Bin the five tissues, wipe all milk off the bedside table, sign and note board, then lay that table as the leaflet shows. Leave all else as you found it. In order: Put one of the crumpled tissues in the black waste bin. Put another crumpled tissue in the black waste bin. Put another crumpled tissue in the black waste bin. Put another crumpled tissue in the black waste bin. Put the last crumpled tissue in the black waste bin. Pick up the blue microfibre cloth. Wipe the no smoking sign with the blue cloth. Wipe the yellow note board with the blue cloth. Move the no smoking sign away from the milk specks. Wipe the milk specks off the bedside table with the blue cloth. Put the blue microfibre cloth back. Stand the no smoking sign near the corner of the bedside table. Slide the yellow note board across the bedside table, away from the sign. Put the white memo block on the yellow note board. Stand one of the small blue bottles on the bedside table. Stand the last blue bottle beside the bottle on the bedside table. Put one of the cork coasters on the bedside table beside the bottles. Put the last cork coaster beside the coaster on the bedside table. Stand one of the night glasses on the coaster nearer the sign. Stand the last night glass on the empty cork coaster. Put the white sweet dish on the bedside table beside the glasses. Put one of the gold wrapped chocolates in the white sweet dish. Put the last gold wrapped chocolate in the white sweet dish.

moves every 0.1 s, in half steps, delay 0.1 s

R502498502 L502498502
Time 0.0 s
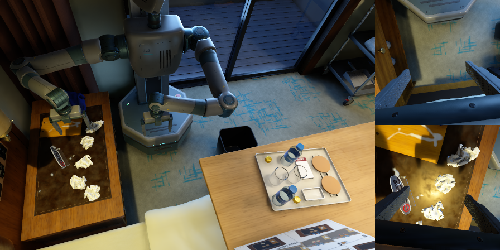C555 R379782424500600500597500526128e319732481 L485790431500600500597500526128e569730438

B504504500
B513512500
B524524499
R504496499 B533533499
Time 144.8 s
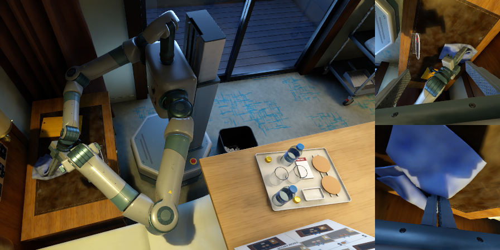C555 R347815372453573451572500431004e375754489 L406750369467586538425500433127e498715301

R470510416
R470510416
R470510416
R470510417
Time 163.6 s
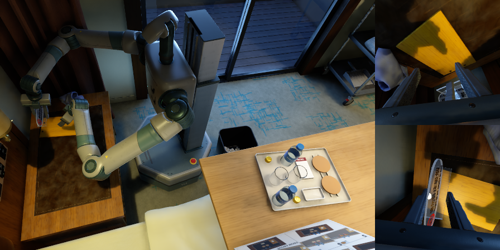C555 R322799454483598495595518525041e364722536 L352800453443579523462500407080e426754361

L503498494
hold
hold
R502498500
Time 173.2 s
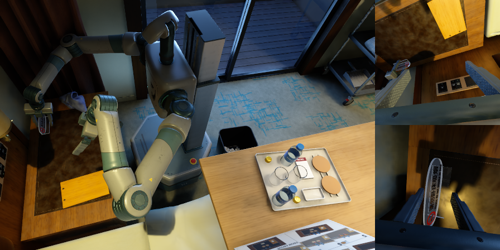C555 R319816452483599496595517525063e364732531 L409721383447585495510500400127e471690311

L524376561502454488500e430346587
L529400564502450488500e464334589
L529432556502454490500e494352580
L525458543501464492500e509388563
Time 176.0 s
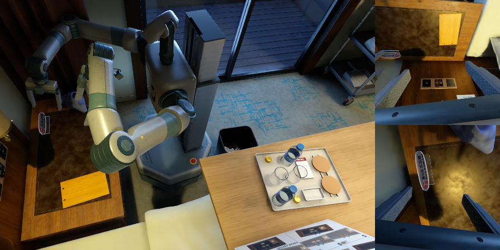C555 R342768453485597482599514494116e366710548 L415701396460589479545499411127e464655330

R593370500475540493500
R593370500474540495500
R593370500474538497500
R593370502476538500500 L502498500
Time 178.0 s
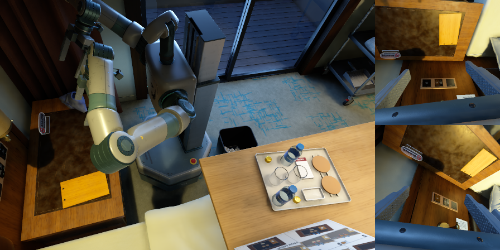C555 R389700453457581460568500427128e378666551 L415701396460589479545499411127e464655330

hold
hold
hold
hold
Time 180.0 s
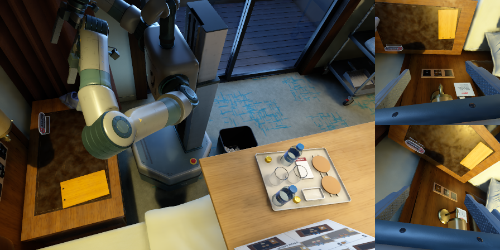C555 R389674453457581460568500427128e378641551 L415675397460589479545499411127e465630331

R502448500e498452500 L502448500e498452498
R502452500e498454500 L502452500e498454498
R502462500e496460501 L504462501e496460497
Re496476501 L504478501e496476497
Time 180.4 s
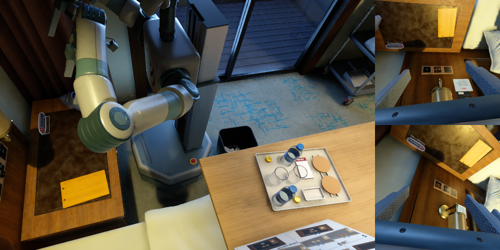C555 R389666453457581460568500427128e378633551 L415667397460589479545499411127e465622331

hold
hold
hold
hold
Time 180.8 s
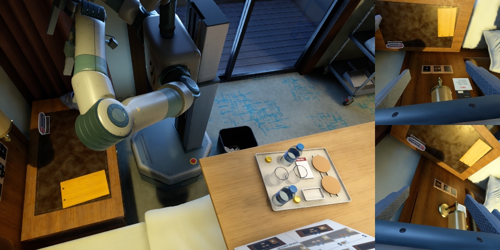C555 R389665453457581460568500427128e378632551 L415666396460589479545499411127e464620331

hold
hold
B500499504
B499498513
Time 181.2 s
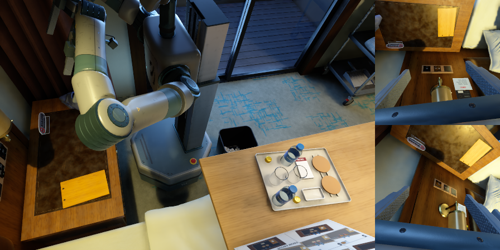C555 R389665452457581460568500427128e378631551 L415666396460589479546499411127e465620331

B499497524
B498495536
B498493547
B498491556
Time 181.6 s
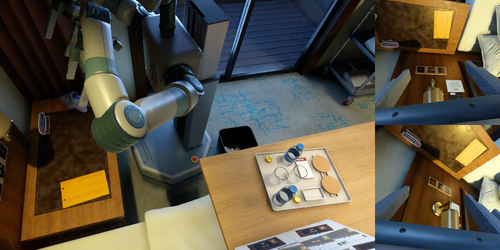C555 R391665443461581456575500434128e370631540 L423666390462589475554499416127e479620329

B498491564
B497490570
B497489575
B497488579
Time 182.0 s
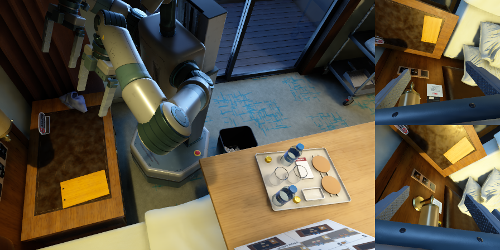C555 R398665424471581449587500451128e358631515 L440666378468589468570500429127e507620331

B497488581
R502498502 B497488579
B497489576
B497490573
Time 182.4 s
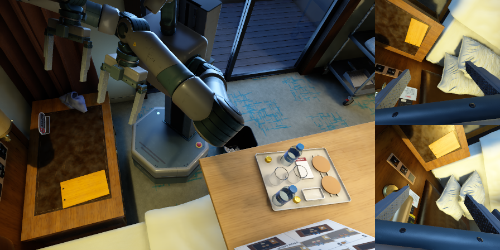C555 R410665405484581444596500472128e351631484 L462666370476589461585500447127e538620339

B497490567
B497491559
L500498502 B498493550
B498494541
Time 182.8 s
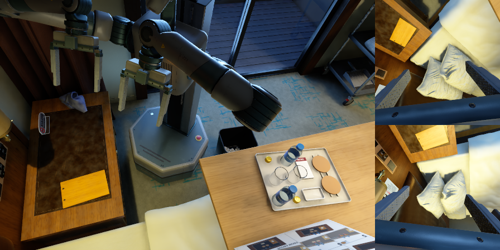C555 R422665394493581442599500488128e350631465 L478666368483589458592500461127e556620348

B499496530
B499498517
B498499507
B492499509
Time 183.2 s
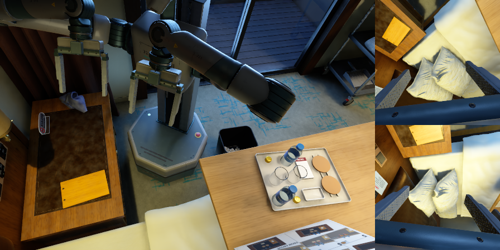C555 R428665389497581441600500496128e351631452 L486666367486589457595500469127e568620356

B480500519
B467499531
B455499541
B446498550
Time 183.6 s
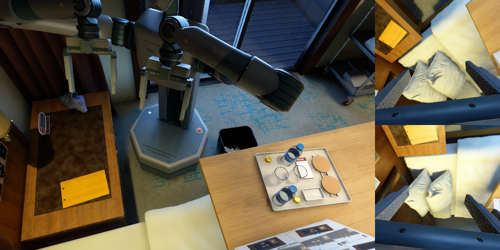C555 R440665395503581441600500504128e359631451 L500666378490589456597499477127e583620373

B439497557
B436496561
B435496563
B437496561
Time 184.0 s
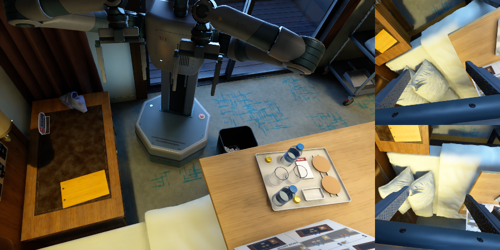C555 R466665411513581443598500522128e376631452 L528666405498589455600500494127e609620415

B440497558
B447498551
B455498543
B466498532
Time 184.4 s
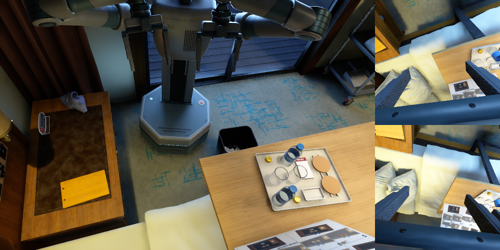C555 R486665429521581445593500536128e390631455 L547666433504589454600500509127e627620454

B479499521
B492500510
B504498508
B515494515
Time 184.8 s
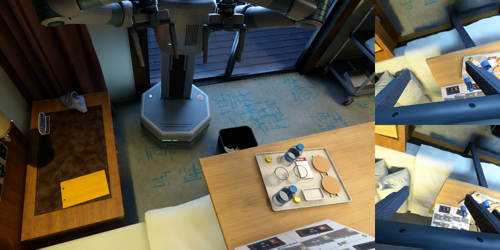C555 R490665432524581446591500540128e393632454 L552666439507589455599500514127e630621464

B525490527
B533486538
B541483548
B549481556
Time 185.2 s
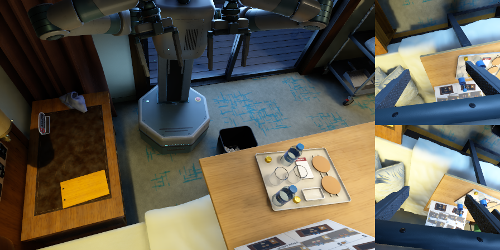C555 R496665420528581448588500548128e397632438 L557666431511589456598500522127e632621463

B555479562
B558478566
B560478568
B560478568
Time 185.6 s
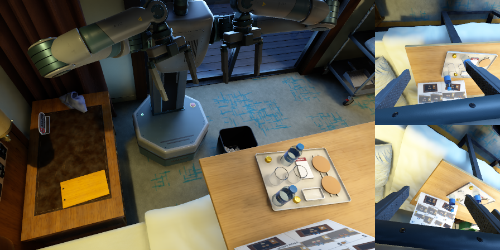C555 R513665394537581455577500564128e412632396 L571666417519589459592499540127e639620463

B558478566
B553480562
B548482556
B541484548
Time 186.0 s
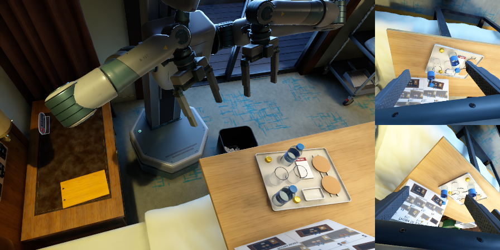C555 R538665371546581464562500578128e442631346 L590666405527589463581499558127e648620464

B533486538
B524490527
B514494516
hold
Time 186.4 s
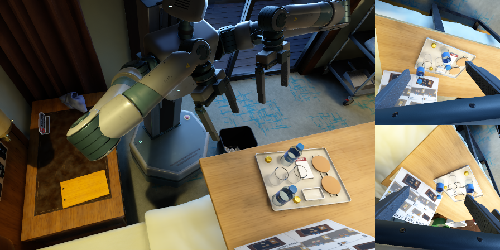C555 R550665362549581468555500583128e457631330 L598666401530589466576499565127e651620465

hold
hold
hold
hold
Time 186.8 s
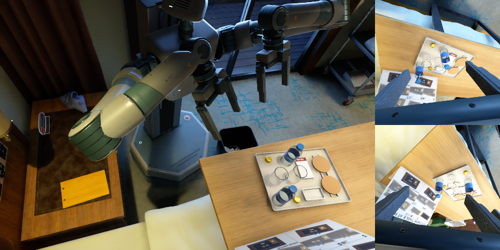C555 R550665363549581467555500583128e457631330 L598666402530589466576500565127e651620465

hold
hold
hold
R517508495502496502496 L516514493501492504500e504500513
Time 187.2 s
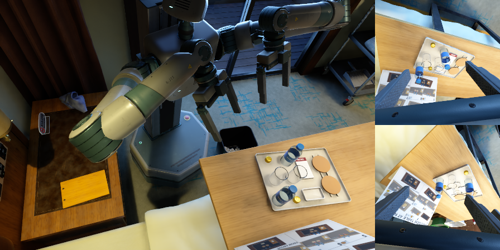C555 R550665363549581468555500583128e457631329 L598666401530589466576499565127e651620465

R538520482501492506487 L536532480503482509500e510508514
R565536467502486511500 L563554464505468515500e521530506
R583546458504482513492 L579568453505460519500
R594552454505478515500 L590578449506454521500
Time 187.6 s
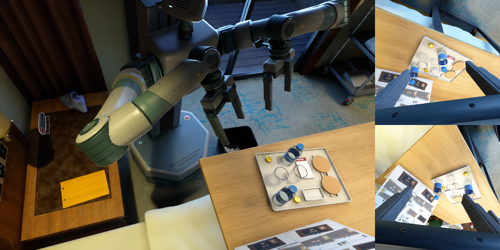C555 R559670358547584472549501587107e463636327 L607674396528592473565503576127e653624466

R598556452505478515492 L593580447506454521500
R598554452503478515500 L591580447506452521500
R598554452503478515491 L591580447506452521500
R598554452504478513500 L589582447506454521500
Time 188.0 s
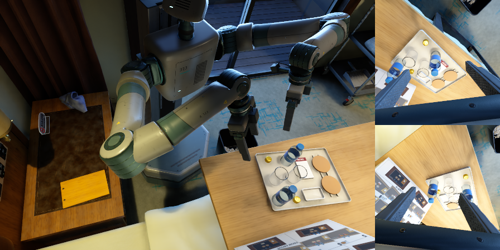C555 R575680349541589482537502593090e476645324 L622688386521597485541505591127e659636463

R598554450504478513492 L589584445505456519500e516560476
R598554450504478513500 L587586446505458519500
R596554450502480513500e589530514 L585588446505458517500
R596554450502480513500 L580592447505460517500
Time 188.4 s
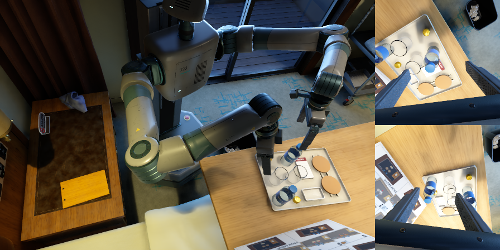C555 R592690339535593490524501597082e491652324 L637703376512599494515504599127e661646459

R596552450502482513500 L578594449503464515500
R594550452502482511500 L574594450503466515500
R589546455502484511500 L569592453502470513500
R572538462501486508500 L556578461502476511500
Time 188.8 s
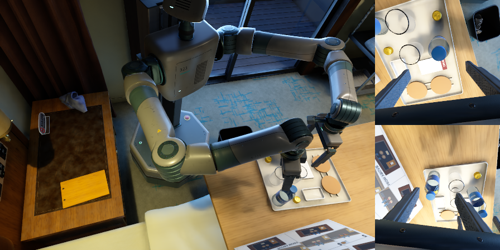C555 R608699330528596496513500599082e507656329 L651720367503600499494501600127e661657452

R554528471501490504500 L541558473501482506500
R529514485 L521532483
hold
R500496500498500500500
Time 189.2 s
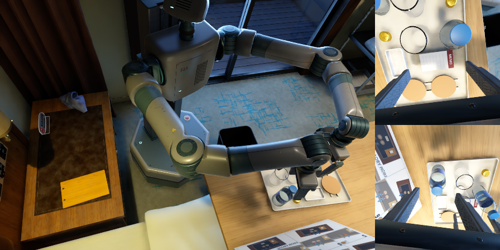C555 R616703326526597498508500600082e515658332 L656728363500600500486500599127e661662448

hold
hold
R498498500
hold
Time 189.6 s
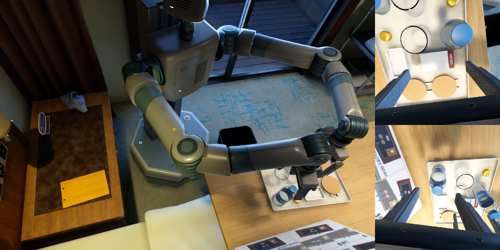C555 R616703326525597498509500600082e516658332 L656728363500600500486500599127e661662448

R496496499 L496496499
R494496499 L496494499e495492493
Le495496491
R496498499
hold
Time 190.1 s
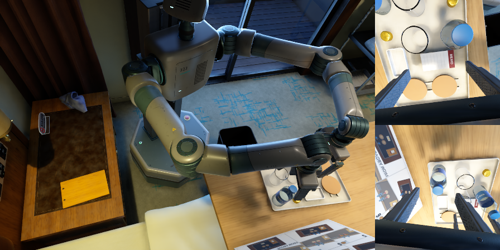C555 R615703326526597498509500600082e515658332 L656727363500600500486500599127e660661448

hold
hold
R500524502500500500497 L498516502
R504554503500500500493e503530496 L497536504500500502495
R508588501e505550495 L497558504500502502500
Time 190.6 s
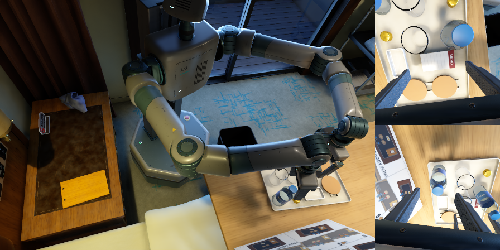C555 R616706326525597497509500600075e515660332 L656730363500600500486500599122e661662448

R512606502e507560495 L499566504
R512602502500500498500e507564495 L497564504
R510590502e507554497 L498556502
R506570501 L496546501
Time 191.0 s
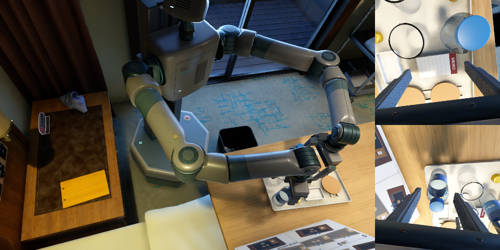C555 R618724326526597498509500600075e516669330 L656741363499600500487500599122e662668449

R504556501 L498538502
R502534500 L498524502
hold
R498502502
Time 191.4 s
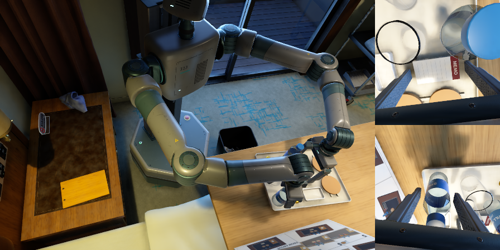C555 R619732326526597498509500600075e516674330 L656746363499600500487500599122e662670448

R498498502500500500470 L498498502500500500470
hold
hold
R498498502
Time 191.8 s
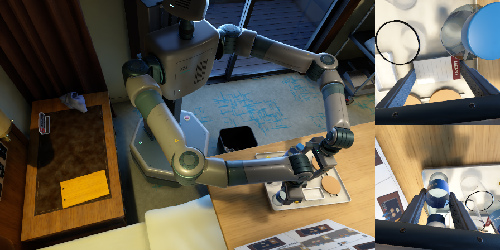C555 R619732326526597498509500600051e516674330 L656746363499600500487500599099e662671449

hold
R498498502500500500494 L498498500500500500493
L498498500500500500504
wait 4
R498474502 L496472501
R498446502 L496444501
R498410500 L496408501500500498500
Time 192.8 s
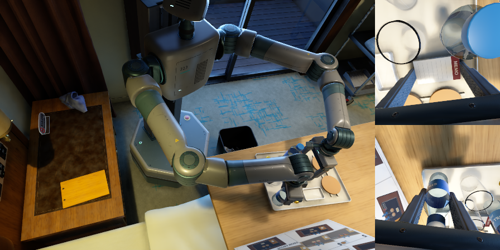C555 R619729326526597498509500600051e517672331 L656743363499600500487500599099e662669449

R494388501 L496388501
R481384507500506500500 L496378501e488440490
R461392515500512500500 L498376502e486438489
R428424526500524500500e447454478 L496374501500502500500e484438489
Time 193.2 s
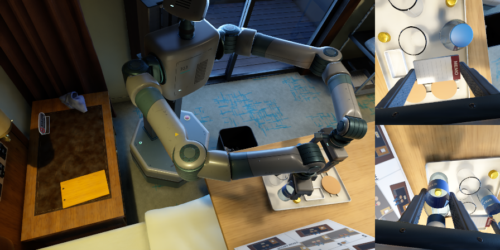C555 R617711327526597497511500599051e516662331 L656724363500600500487500599099e661659449

R400456537500534500500e419472465 L489378506500506500500e483442491
R380486546502540500500e405486461 L464394522500514498500
R374500549502542500500e403496463 L436416539500524498500
R371508550502542500500e412496470 L410452559500536498500
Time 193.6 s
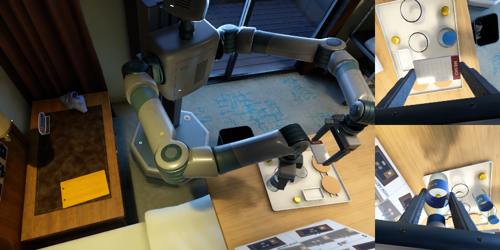C555 R599706334525596491533500595051e500658325 L651705366501600500494500600099e659649451

R371510552502544502500e415496475 L394482569502542500500
R371510552502544502500e420494480 L385504575502546502500
R371510552502544502500e424494482 L383510577502548502500
R371510552502544500500e427492487 L380512578502548502500
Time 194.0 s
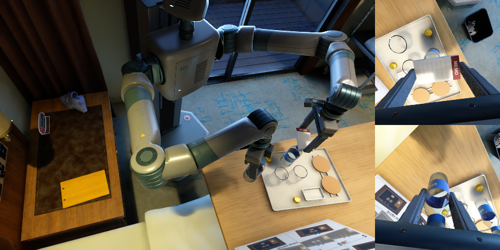C555 R578707343522596485556500583051e485656322 L633704379501600500520500598099e662648458

R371510552502544502500 L382512579502548502500
R373510551502542502500 L382512579502548502500
R382508546502540502500 L383512577502548502500
R402508539502534500500 L385512575502546500500
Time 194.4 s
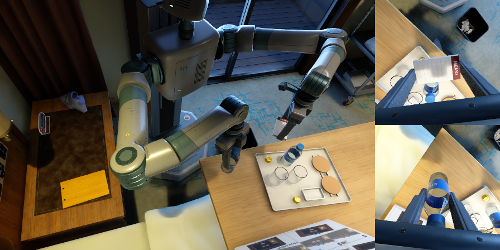C555 R557709352518596480575500567051e474655321 L614706392501600499547500589099e663648461

R425506531502526500500 L390512572502544500500
R456502519 L408510561502536502500
R480500511 L431508547502528502500
L459504527502516502500
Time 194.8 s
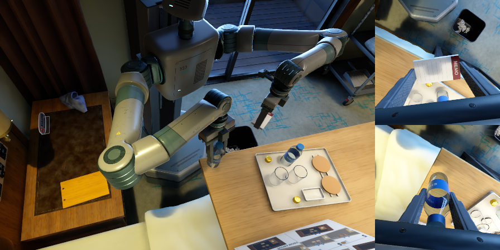C555 R547710356515597479582499558051e469654321 L598707403501600500565500576099e662647458

L479502513502508502500
hold
hold
hold
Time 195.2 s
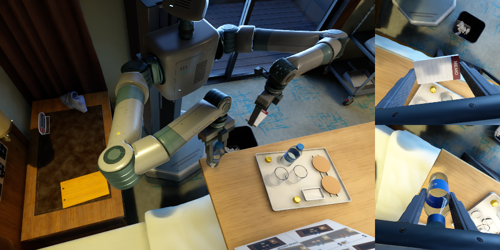C555 R547710356515597479582500558051e469654321 L596708405500600500568500573099e661647457

R498496502
hold
hold
R499496504 L499500504
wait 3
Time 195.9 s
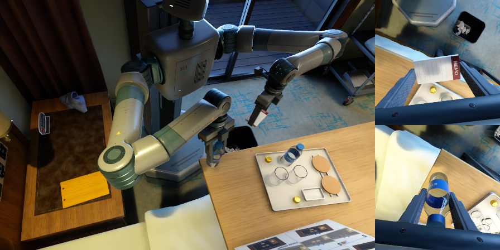C555 R547710357515597479582500558051e469654321 L596708405500600500568500573099e661647458

hold
B497500496
B489500486
B476501470
B464501455
